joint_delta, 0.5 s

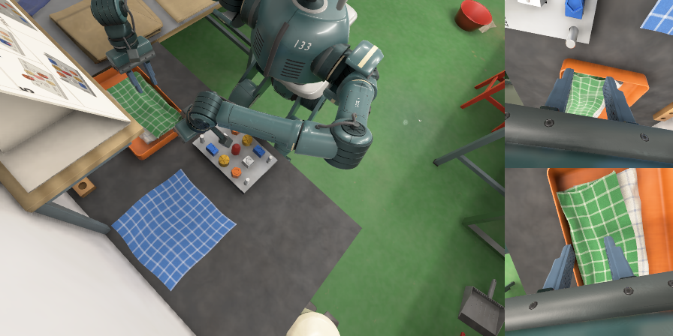R joints 97 69 -87 112 -72 82 -39, 419 -252 115, 5 34 -94, 99 -13 0, 40. L joints 111 16 -105 91 -61 63 -30, 446 -48 116, -3 -34 -94, 99 -12 1, 40. Torso joints 254. Base. Camera 689 236 800, -37 -11 -92, -61 77 16

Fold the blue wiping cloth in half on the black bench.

R500500500500500500501500 L500501500501500500500500 B509580504
